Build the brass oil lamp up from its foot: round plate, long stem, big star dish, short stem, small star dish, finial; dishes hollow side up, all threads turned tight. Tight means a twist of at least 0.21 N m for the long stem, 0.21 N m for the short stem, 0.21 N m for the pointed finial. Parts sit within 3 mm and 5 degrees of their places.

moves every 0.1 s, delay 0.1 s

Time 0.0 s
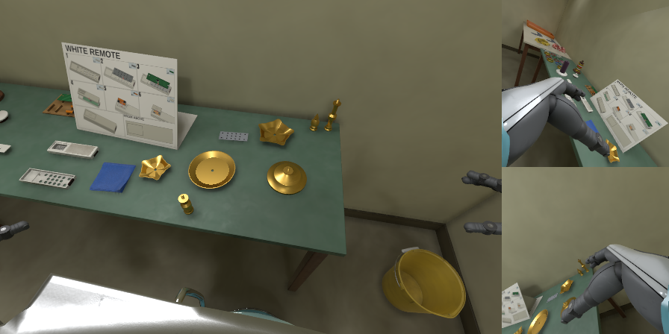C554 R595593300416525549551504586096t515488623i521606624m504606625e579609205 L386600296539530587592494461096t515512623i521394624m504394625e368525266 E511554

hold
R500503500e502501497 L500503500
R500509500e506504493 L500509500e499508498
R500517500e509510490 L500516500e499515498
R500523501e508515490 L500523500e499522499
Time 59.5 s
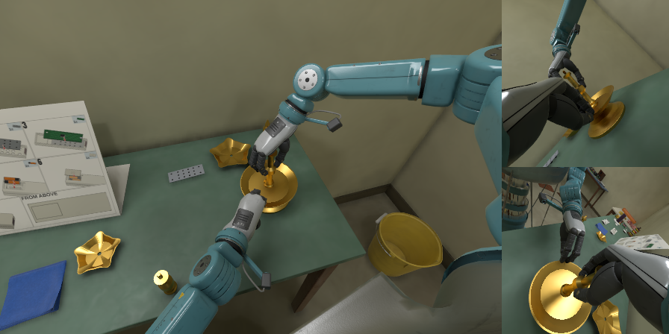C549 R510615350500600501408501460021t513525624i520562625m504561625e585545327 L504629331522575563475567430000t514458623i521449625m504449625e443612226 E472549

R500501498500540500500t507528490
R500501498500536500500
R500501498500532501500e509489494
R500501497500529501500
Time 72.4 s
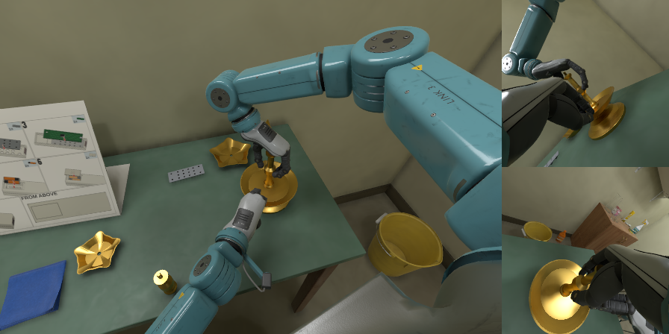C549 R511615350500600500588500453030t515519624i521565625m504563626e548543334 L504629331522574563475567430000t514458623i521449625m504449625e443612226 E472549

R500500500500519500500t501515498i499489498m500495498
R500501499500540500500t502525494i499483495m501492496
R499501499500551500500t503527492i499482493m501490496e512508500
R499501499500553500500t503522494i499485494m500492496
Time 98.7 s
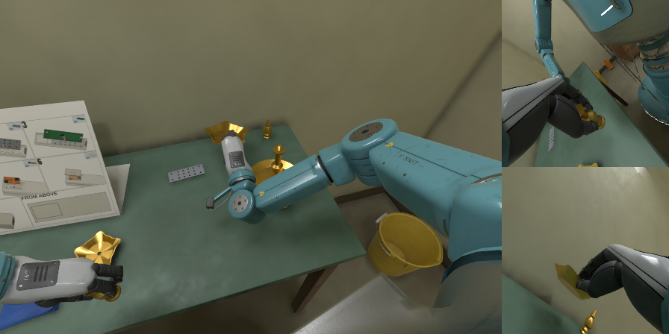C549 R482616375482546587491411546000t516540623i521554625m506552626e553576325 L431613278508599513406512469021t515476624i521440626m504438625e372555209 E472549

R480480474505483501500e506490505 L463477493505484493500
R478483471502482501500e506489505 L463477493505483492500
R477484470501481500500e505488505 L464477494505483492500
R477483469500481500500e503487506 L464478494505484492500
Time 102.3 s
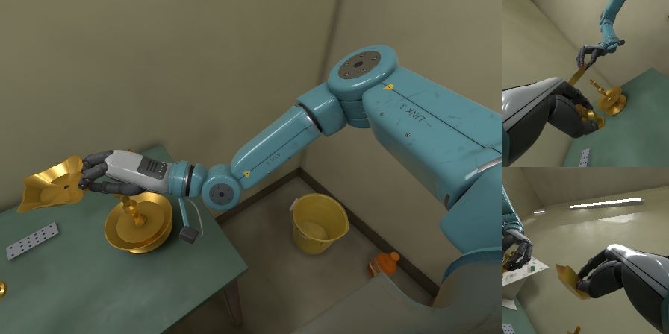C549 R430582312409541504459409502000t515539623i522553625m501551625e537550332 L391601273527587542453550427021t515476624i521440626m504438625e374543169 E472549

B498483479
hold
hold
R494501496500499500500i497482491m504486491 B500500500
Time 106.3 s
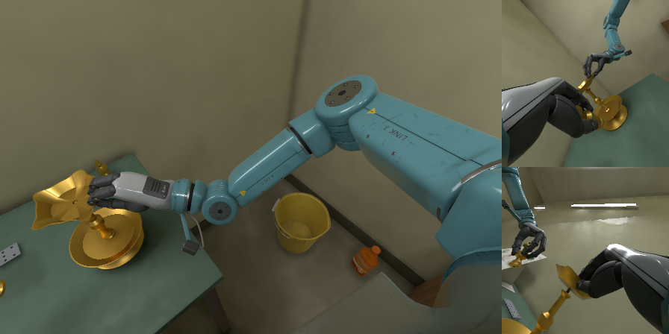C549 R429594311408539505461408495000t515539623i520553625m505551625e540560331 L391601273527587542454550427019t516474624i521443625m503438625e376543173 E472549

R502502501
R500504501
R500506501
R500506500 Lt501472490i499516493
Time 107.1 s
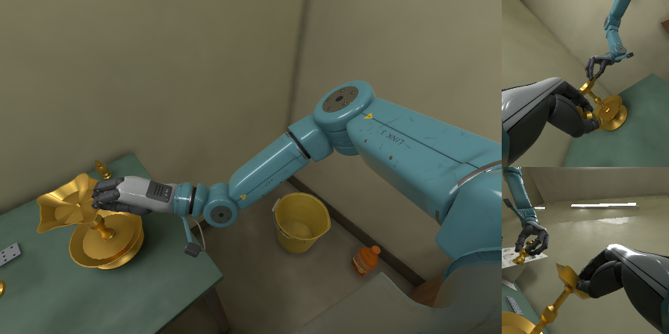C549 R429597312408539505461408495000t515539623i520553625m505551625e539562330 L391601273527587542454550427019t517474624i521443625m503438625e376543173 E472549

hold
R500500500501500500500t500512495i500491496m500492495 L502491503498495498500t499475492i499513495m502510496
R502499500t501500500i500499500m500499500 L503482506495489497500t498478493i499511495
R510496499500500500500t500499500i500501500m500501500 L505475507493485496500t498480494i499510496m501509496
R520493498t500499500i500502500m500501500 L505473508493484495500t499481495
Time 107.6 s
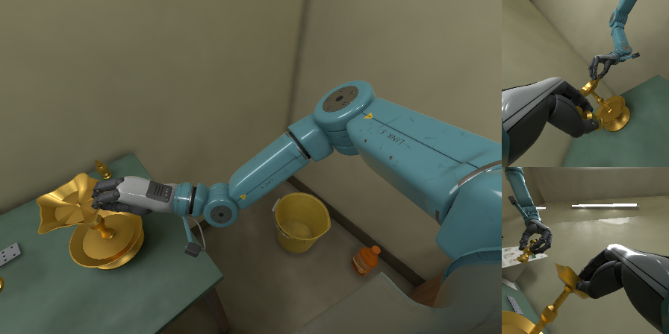C549 R429597312408539505461408495000t515538623i520554625m505552626e540562330 L392597275526588541461548422019t516474624i521443625m504438625e377542172 E472549

R526491498t500499500i500502500m500502499 L505474508494484494500t500482495i500508497m500509496
R527489498500501499500m500504500 L505476508494484494500m501508496
R523491497498502495500t500493501i500507500m500509500e523486504 L505478508494485495500t500482495i500507497
R517496495497504490500t500490501i501510500m499512500e517484504 L505481508494485495500t500483496i499507498
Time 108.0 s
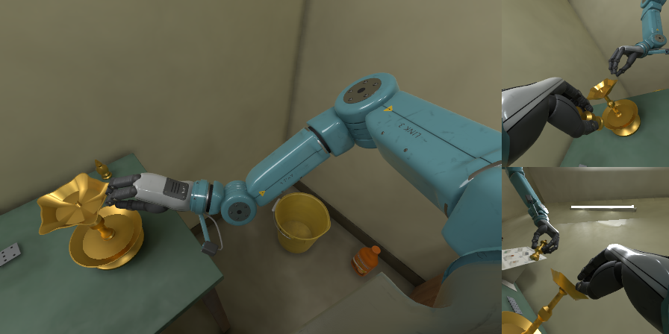C549 R439593311408540506460408495003t515537624i520556625m505554625e549559332 L394587278523590538483542411020t515475624i522443624m504438625e378539169 E472549

R511500494496505487500i501509500 L504484508494484495500i499506498
R507503493496505485500 L504486509494483495500
R505503492496506485500 L504487510494482495500
R505504492496507485500 L504489509494481495500
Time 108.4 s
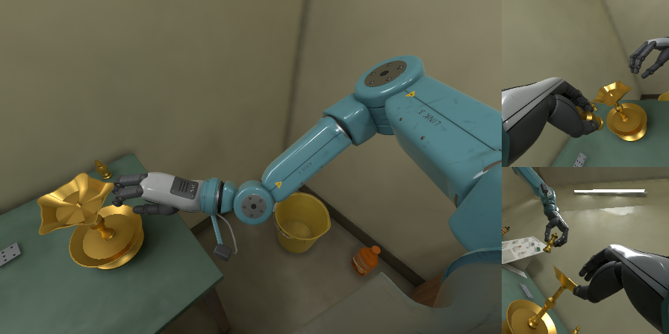C549 R445593309417555509445417503023t515528625i521565625m504566625e554552333 L396580281521592534507534406020t515475624i521443625m505437625e377538171 E472549

R504505493496507484500 L504491509494481495500
R504505493496507484500e483474502 L505494509494481496500
R504504493497507486500e480476500 L505496510494481496500
R503504495498506489500e483483499 L505497509494481496500
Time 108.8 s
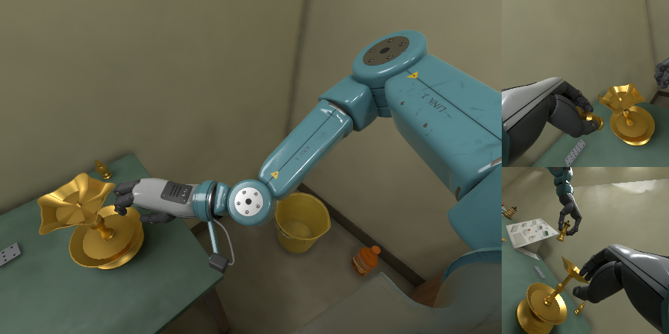C549 R447596306433573513428432514024t515527625i521566625m504566625e549544334 L398576285518593531534524409020t515475624i521443625m505437625e374542178 E472549

R502503497498504493500e488488499 L505498509494482496500
R502501499499502496500 L505499509494482496500e495517538
L505499509494482497500e497516541
R500500500 L505500509494481497500
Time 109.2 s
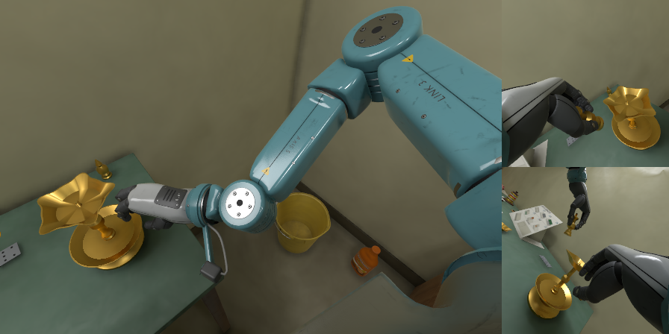C549 R449597304443581515422441520024t515527625i521566625m504566625e544538334 L400576289515595528559514420020t515475624i521443625m505437625e371548193 E472549

L505500509495481497500
L505500509495482497500
L505499509494482498500
L505500509494481498500e506496540
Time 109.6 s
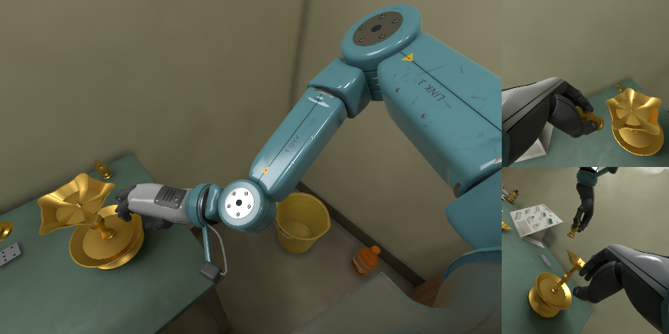C549 R449597304443581515422441520024t515527625i521566625m504566625e544538334 L402576293513596524579505439020t515475624i521443625m505437625e372553211 E472549

L505500509495481498500e506487535
L505499509495482498500e507482533
L505499509495482498500e508480531
L505499509495481498500e510478529
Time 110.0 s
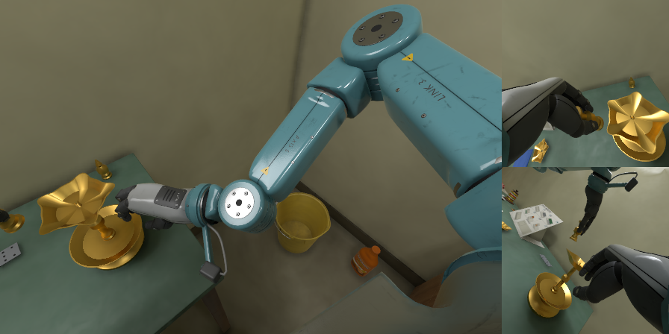C549 R449597304443581515422441520024t515527625i521566625m504566625e544538334 L404576297510598520593498463020t514475624i521443625m505437625e374549226 E472549

L505499509496481499500e511473527
L505499509496481499500e512470525
L504499509496481499500e513471523
L504498510496481499500t502484495i499506498e515473522
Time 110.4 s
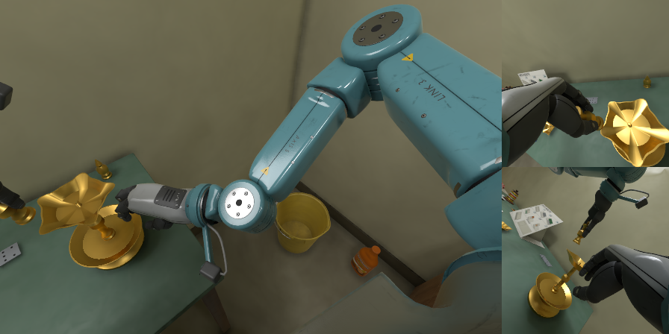C549 R449597304443581515422441520024t515527625i521566625m504566625e544538334 L406576300507599516599495490020t515475624i521443625m505437625e379538238 E472549

L505499509496481499500e517477522
L505499509496481499500e518480521
L505499509496481499500e519481520
L505499509496481499500e520482519
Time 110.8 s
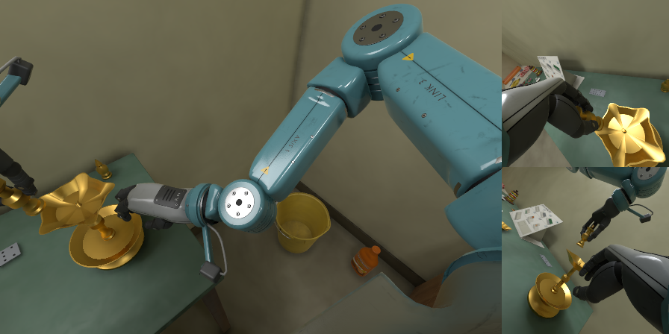C549 R449597304443581515422441520024t515527625i521566625m504566625e544538334 L407576304504599511598493519020t515475624i521443625m505437625e386528247 E472549

L505499509496482500500e521485519
L505499509497482500500e521487518
L505500509497481500500e522491519
L505500510497481501500e523492518
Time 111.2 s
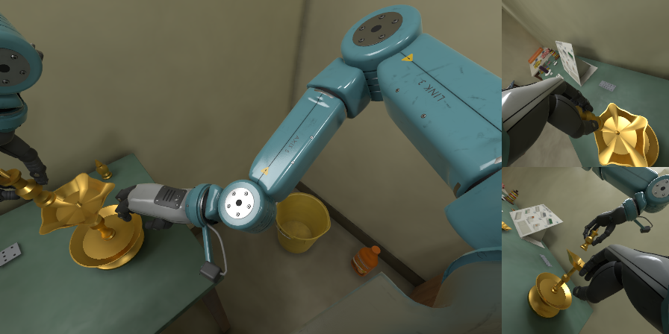C549 R449597304443581515422441520024t515527625i521566625m504566625e544538334 L409576308503600506589495546020t515475624i521443625m505437625e394522255 E472549

L505500509497481501500e523493518
L505500509497481501500e524494517
L504504508497484501500e521498515
L503509505498490500500e514501510
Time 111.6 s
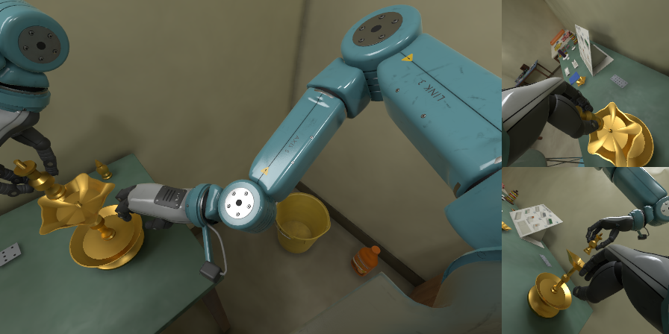C549 R449598304443581515422441520024t515527625i521566625m504566625e544538334 L411577312500600502572499570020t515475624i521443625m505437625e404519263 E472549

L501509503499494500500e508501505
L500505501e505499503
Le502499501
hold
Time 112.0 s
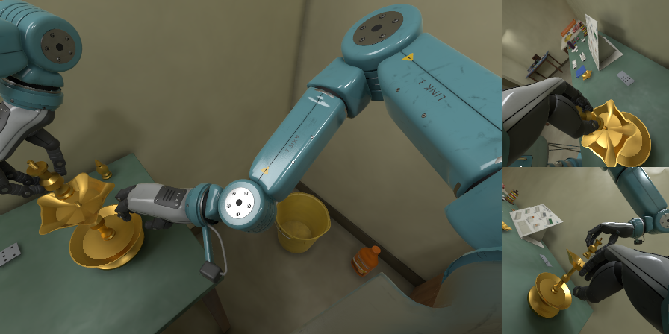C549 R449597304443581515422441520024t515527625i521566625m504566625e544538334 L412580313500600500564500577020t515475624i521443625m505437625e409519266 E472549

hold
hold
hold
Re500501500 L501505500e503498501
L502511500e505497501
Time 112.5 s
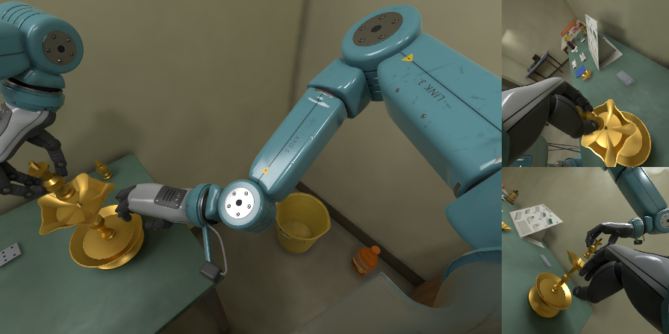C549 R449597304443581515422441520024t515527625i521566625m504566625e544538334 L412580313500600500564500577020t515475624i521443625m505437625e409519266 E472549

L502512500t500484496m500509496e504500502
L501509500e501501501
L500505500
L500502500
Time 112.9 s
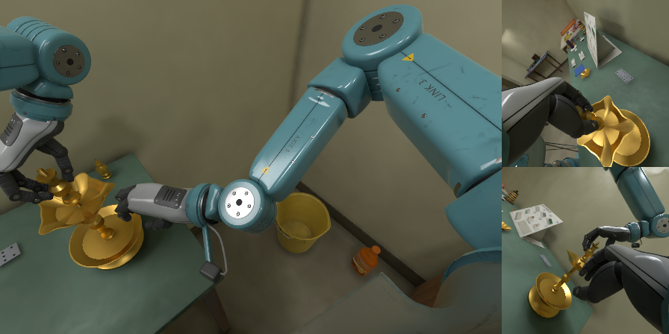C549 R449597304443581515422441520024t515527625i521566625m504566625e544538334 L413584313500600500564500577020t515475624i521443625m504437625e411519267 E472549

hold
hold
hold
L499501499
L499504499
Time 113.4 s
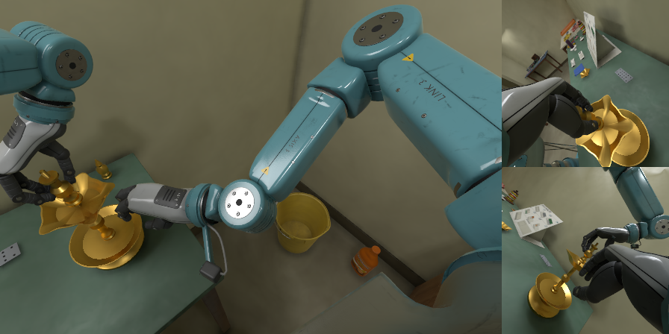C549 R449597304443581515422441520024t515527625i521566625m504566625e544538334 L413585313500600500564500577020t515475624i521443625m504437625e411519267 E472549

L499504500
L500503500
hold
L501501499
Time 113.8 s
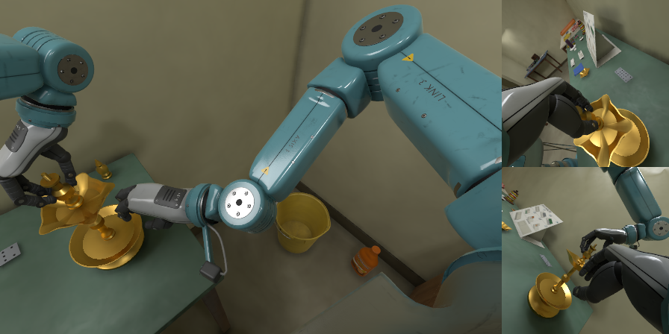C549 R449597304443581515422441520024t515527625i521566625m504566625e544538334 L413587313500600500564500577020t515475624i521443625m504437625e411520267 E472549

L501500500
L501500501
L500500501
L499501500
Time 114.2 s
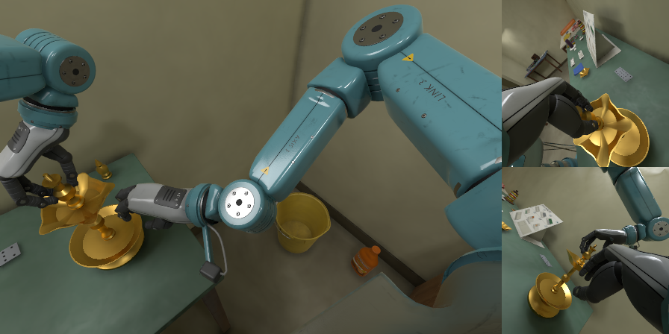C549 R449597304443581515422441520024t515527625i521566625m504566625e544538334 L413587313500600500564500577020t515475624i521443625m504437625e411521267 E472549

L499503500
L500504500
L500502499
hold
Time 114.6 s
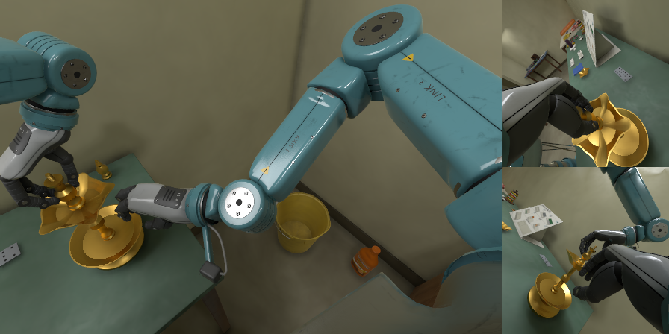C549 R449597304443581515422441520024t515527625i521566625m504566625e544538334 L412588313499600500564500577020t515476624i521444625m504438624e411521267 E472549

hold
R511503497 L502502498t500475492i500510496m500510495
R520509494500500501500e520519501 L504502498500503500500t501471491i499512495m500512495
R511523497501500503500e517537499 L504502498500521500500t501470490i499513495m501513495
R494537501501500505500e501545496 L504502499499542499500
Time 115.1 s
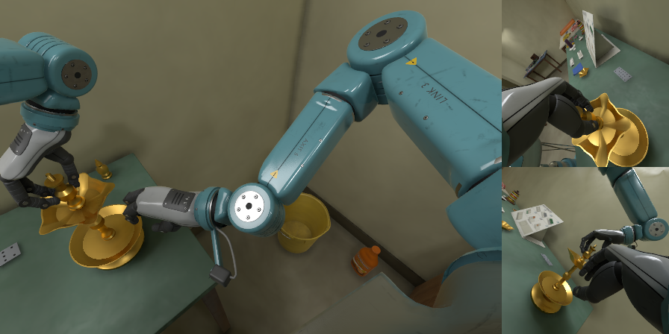C549 R453599303443581515422441520024t515527625i521566625m504566625e548541334 L413588313499600501565500576019t516475624i522444624m503438624e411521267 E472549

R480543504501500505500e487544493 L503502499499552499500t499471490
R474541506501500505500e480538490 L503502498499554500500
R472533506501500504500 L502502497499554500500
R473524506501500503500 L502502497499555499500
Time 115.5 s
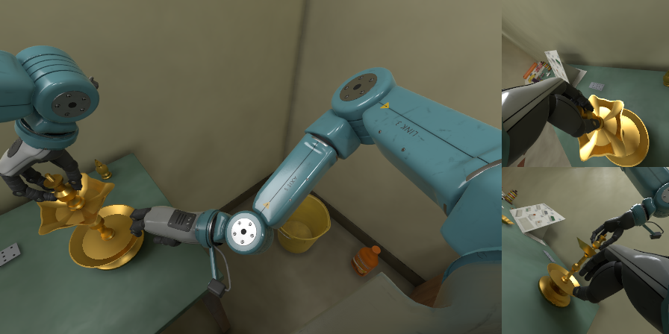C549 R446616305437576516426435520024t515527625i521566625m504566625e545559331 L413588314499600501598501519018t518474624i522444625m504439624e404514260 E472549

R475517506 L502502497499555499500t496471490i498514494e470493468
R478513505 L501503496499554500500e470495465
R481512504 L500503496500554500500e469500462
R485512503t500504500i500498500m500497500 L500503495500554500500e469505460
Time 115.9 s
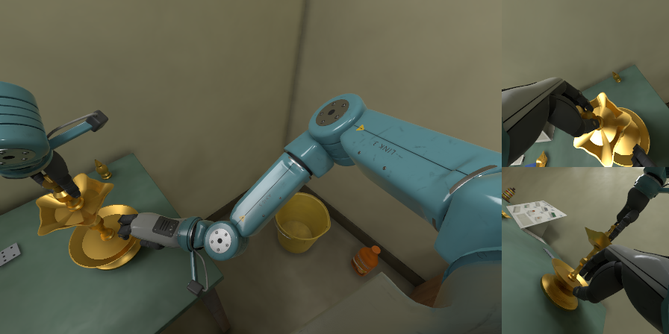C549 R435624307435574517428433519024t515527625i521566625m504566625e537567327 L414588314500600501582500443018t518474624i522443625m504438625e393510248 E472549

R492509501t500506500i500495500m500495500 L499503495499554500500e468517460
R498505501t500501500m500495500 L499503496499553500500
R500502500i500495500m500495500 L497503497499546500500
R500502500i500495500m500495500 L497503497500538500500
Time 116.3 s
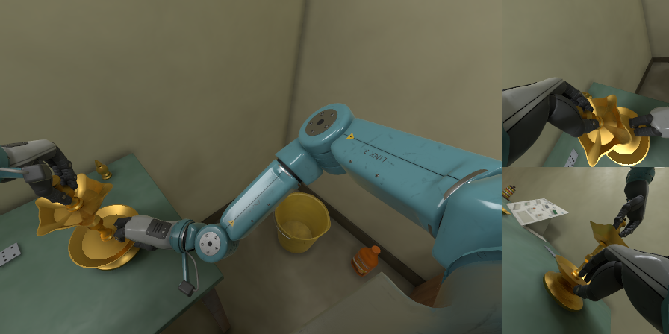C549 R432628308435574517428433519017t515530625i521562625m504562625e533569326 L416588314500600500518500402018t517474624i521443625m504438625e381515233 E472549

R500502500i500495500m500495500 L496503498500534500500
R500502500i500495500m500495500 L496503499500534500500e489527493
R500502500i500495500m500495500 L496503499500535500500t496472490e488540495
R500503500i500495500m500495500 L495502499500535500500e492543502
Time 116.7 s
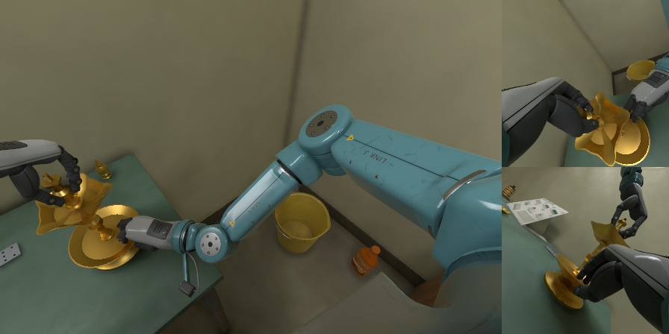C549 R432628308435574517428433519012t515529625i521556626m504556626e533570326 L416588313500600500466500406018t517474624i521443625m504438625e377520228 E472549

R500502500t501506499i500497499m500499499 L495503499500539500500e498539510
Rt502517495i499492496m500496497 L496503499500546500500
Rt503526491i499485493m501493496 L495503500500551500500
Rt503526489i499483492m501491496 L495503501500553500500
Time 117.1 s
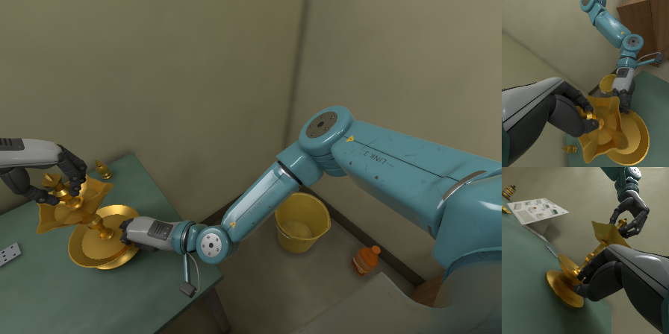C549 R432629308435574517428433519002t516535623i521552625m504553625e534570326 L416588312500600500420500441018t517474624i521443625m504438625e376536232 E472549

Rt502523490i498483492 L496503501500554500500e527507545
Ri498482491m500491495 L497503501500554500500e533501547
Rt503524489 L497503502500554501500
L498503503500554501500e543497544
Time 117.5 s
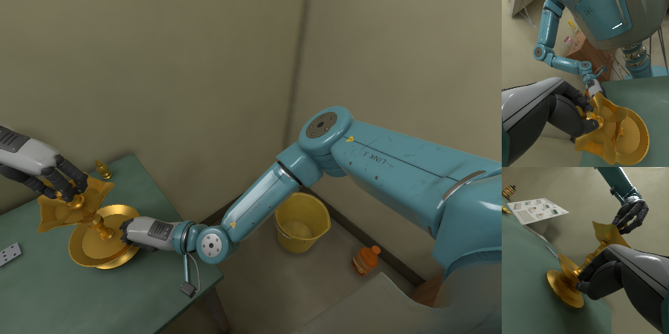C549 R432629308435574517428433519000t515538623i520551625m505551624e534570326 L415588312501600500401501514018t516474624i521443625m504437625e386539250 E472549

L499503503500553501500
L500502503500550500500e540492530
L501503503500549500500t497483495i499509497m500509496e537482524
L501503503501551501500t499497500i500501500m500502500e531477518
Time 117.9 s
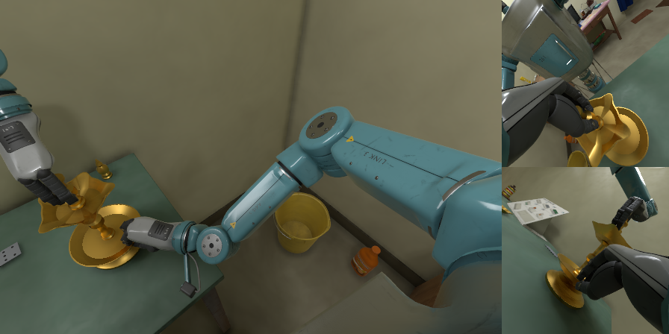C549 R432629308435574517428433519000t516538623i521550624m504551624e534571326 L414589312500600499438501578018t516474624i521444625m504438625e403537265 E472549

L502502503500545500500t500501500i500499500m500499500
L503502502500526500500i500499500m500498500
L503502501500501500500t498501500i500498500m500498500e502498501
L502502501500473500500t498502499i500499499m500497500e496503498
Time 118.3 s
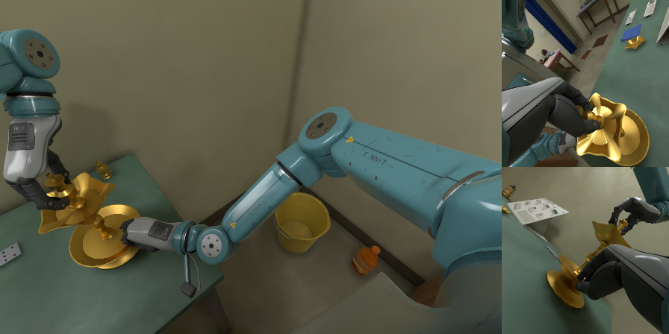C549 R432629308435574517428433519000t516537623i521550624m504551624e534571325 L413589312500600500491500600023t518476625i522441625m504436625e411531270 E472549

L503501500500453500500t498505499i500490499m500493500
L502500500500445500500t498506499i499486499m500493500
L501499500500444499500t499502500i499487499e463496473
L501500500500444499500t499499500i499495500m500497500
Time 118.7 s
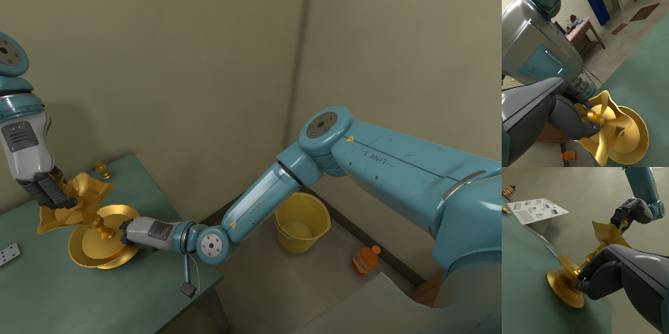C549 R432629308435574517428433519000t516537623i521550624m504551624e534570325 L414589312499600500439500579035t516481624i522431625m504430625e405532266 E472549

L501500500500445500500i500500501
L501500500500445500500i500502501
L500499500501444499500
L500498500501444499500e471485453
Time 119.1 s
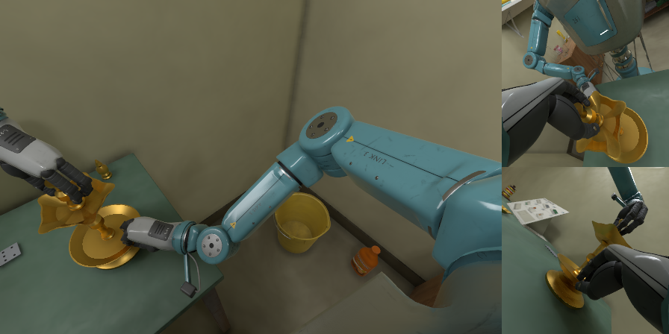C549 R432629308435574517428433519000t516537623i521550624m504551624e534571325 L415589312499600499400499510038t515480624i521426625m504427625e388529250 E472549

L500499501501445500500
L501500501501447500500e492470469
L501500501501452499500
L501499500501464499500
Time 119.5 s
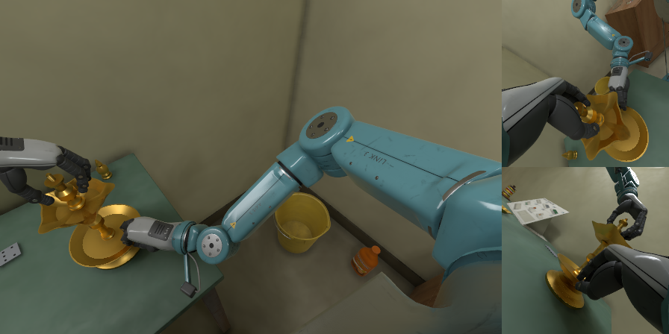C549 R432629308435574517428433519000t516537623i521550624m504551624e534570326 L415589313499600499424499435038t515480624i521427625m504427625e379520233 E472549

L501499500500475499500e516464501
L500500500500479500500e521465507
L499500501500480500500e518473506
L500500500500480500500e511485503
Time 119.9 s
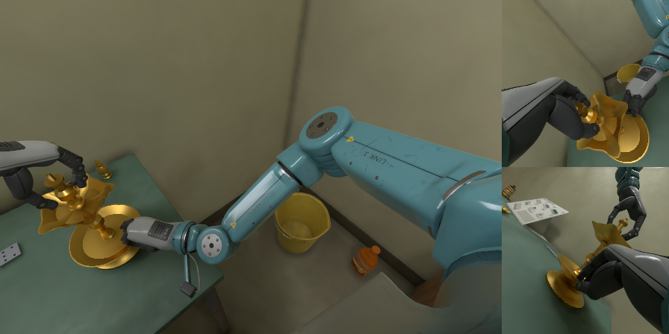C549 R432629308435574517428433519000t516537623i521550624m504551624e534571325 L415589313500600500459500409038t515480624i521427625m504427625e385505232 E472549

L500500500500479500500e507491502
L500500500500478500500e503497502
L500499501500477500500e497505501
L500500501500476500500e492513501
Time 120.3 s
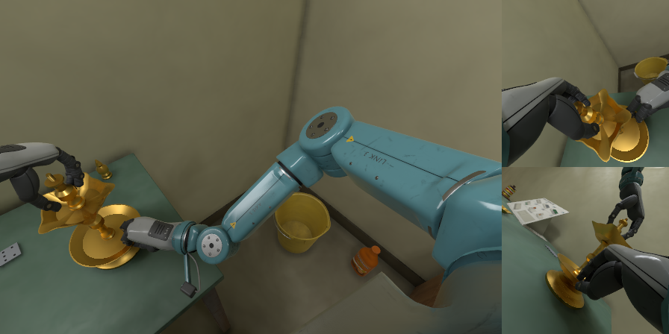C549 R432629308435574517428433519000t516537623i521550624m504551624e534571325 L415589313500600500488500401038t515480624i521427625m504427625e389501233 E472549

L499500502500475500500e491517503
L499500502500466500500e492522509
L499499501500453500500e499524521
Rt504525489i498484492m500492497 L499499500501446500500
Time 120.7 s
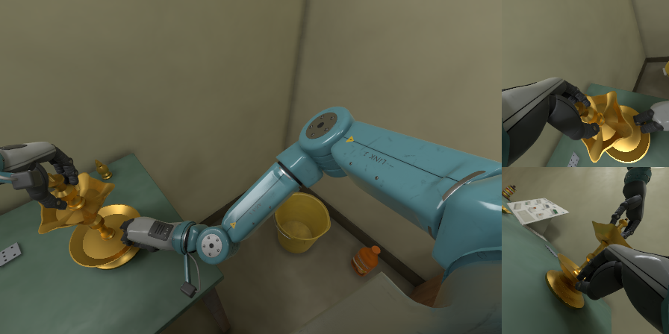C549 R432629308435574517428433519000t516537623i521550624m504551624e534571325 L415589313500600500528500404038t515480624i521427625m504427625e385508235 E472549

L498500500501445500500
L499500500500444500500e532499539
L499500500499444500500
L499500500499444501500
